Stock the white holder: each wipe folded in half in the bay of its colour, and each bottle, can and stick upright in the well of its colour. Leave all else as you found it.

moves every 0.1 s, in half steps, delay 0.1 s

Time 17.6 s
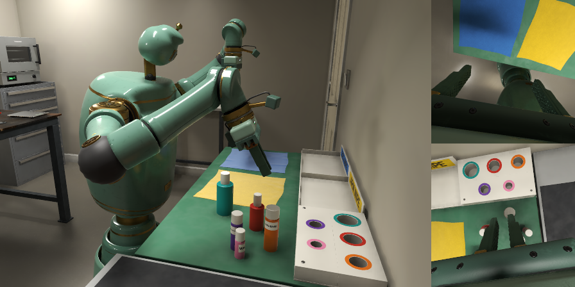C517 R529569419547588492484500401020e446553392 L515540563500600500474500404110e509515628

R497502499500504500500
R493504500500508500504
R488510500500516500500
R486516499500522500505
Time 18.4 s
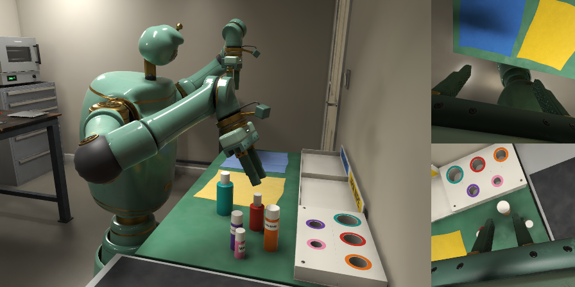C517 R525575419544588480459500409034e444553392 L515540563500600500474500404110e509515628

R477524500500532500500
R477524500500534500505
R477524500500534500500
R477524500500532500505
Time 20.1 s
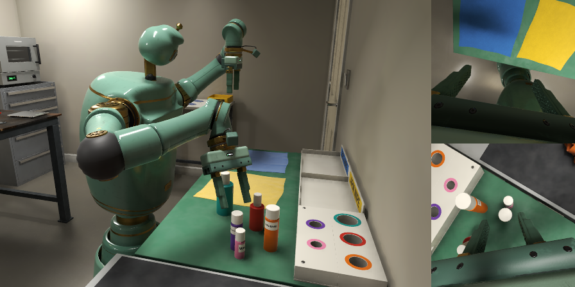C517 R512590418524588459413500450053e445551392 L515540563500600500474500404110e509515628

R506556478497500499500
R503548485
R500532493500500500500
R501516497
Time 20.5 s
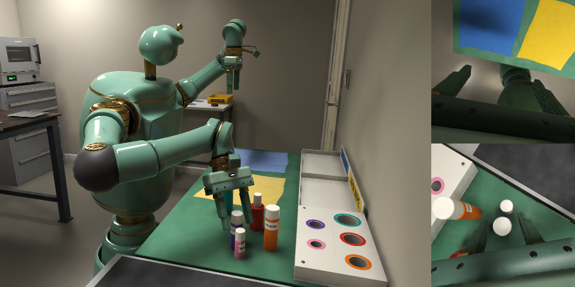C517 R514601414524588458413500450053e443557392 L515540563500600500474500404110e509515628

hold
hold
hold
R498498501500500500466
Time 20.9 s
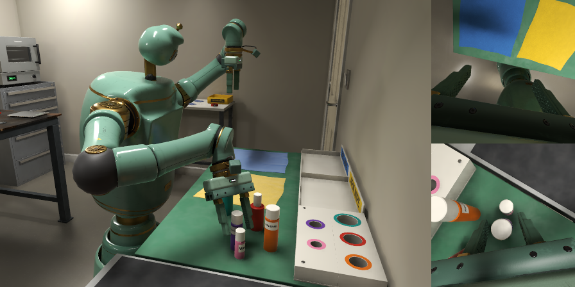C517 R514603413524588458413500450053e443558392 L515540563500600500474500404110e509515628

hold
hold
hold
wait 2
R499488503
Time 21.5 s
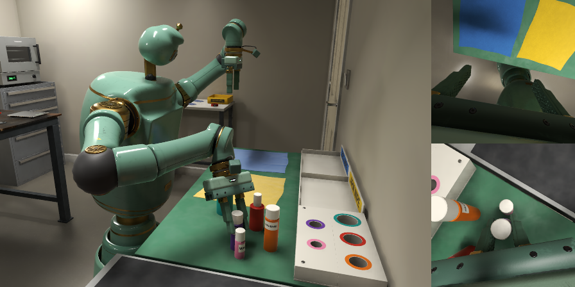C517 R514603413524588458413500450027e443558392 L515540563500600500474500404110e509515628

R499474505500498500500
R499454510500494500500
R496434514500494500500
R498418517500494500500
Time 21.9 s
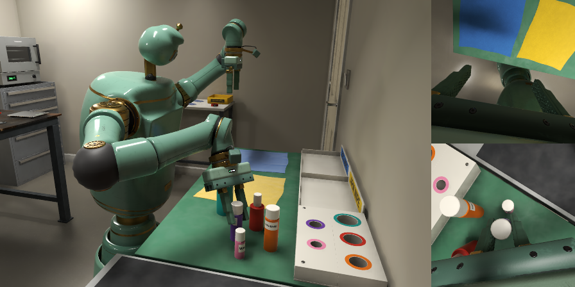C517 R514596415525588459415500448027e443556392 L515540563500600500474500404110e509515628

R499408519500492500500
R502408520500490500500
R507414519500490500490
R522432517500488500500
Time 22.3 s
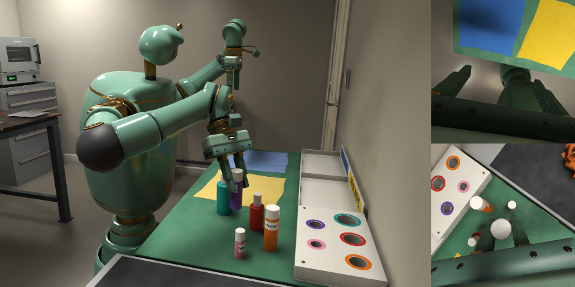C517 R514576419528588461418500442027e446547392 L515540563500600500474500404110e509515628

R542456517500486500500
R564484514500484500500
R581506513500482500500e559528521
R592520511499482498500e563546526
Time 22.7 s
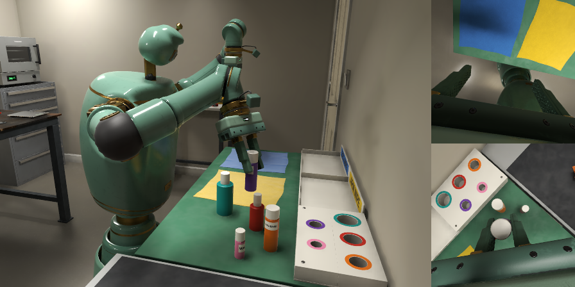C517 R525569422531588464425499433027e453542395 L515540563500600500474500404110e509515628

R594524510499480498500
R597524511499480498500
R595524512498480497500
R590528512500480496500
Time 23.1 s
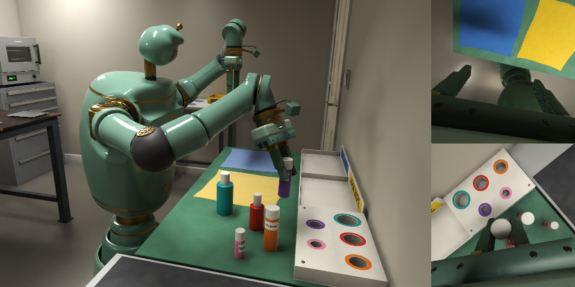C517 R546574425535588469436499423027e468551402 L515540563500600500474500404110e509515628

R582530510501482497500
R567538507499484498500
R548546507498488497500
R527550503498490497500
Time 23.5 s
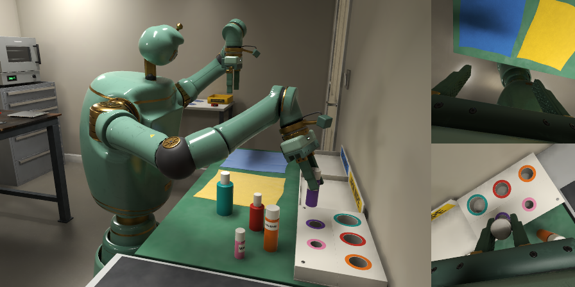C517 R562582427539588474446500416027e478558411 L515540563500600500474500404110e509515628

R510548501
R500536500499496498500
R498522501
hold
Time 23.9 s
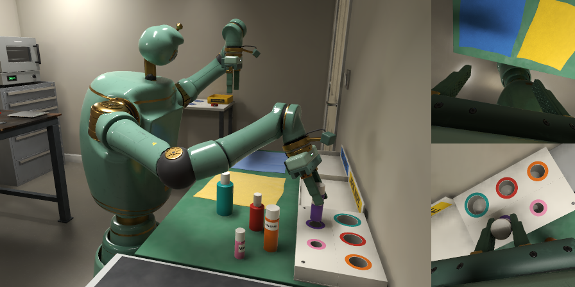C517 R565591427542588475450500414027e479564413 L515540563500600500474500404110e509515628

hold
hold
R499500498
hold
R498502501
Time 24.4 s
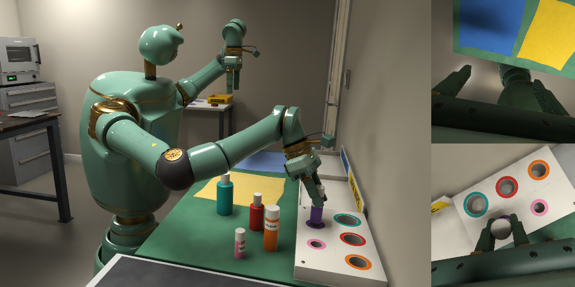C517 R565592427542588475450500414027e478565412 L515540563500600500474500404110e509515628

R499504503
R499512503
R499522503
R499530503
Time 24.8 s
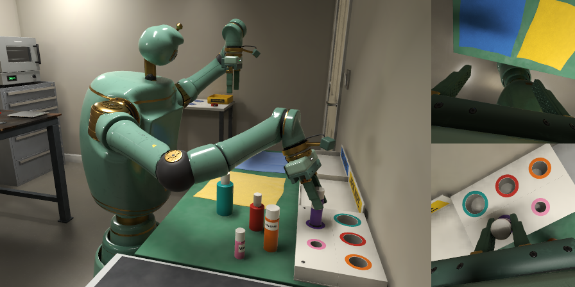C517 R565594428542588475449500414027e478566413 L515540563500600500474500404110e509515628

R498534501
R498530501
R498522501
R500510500
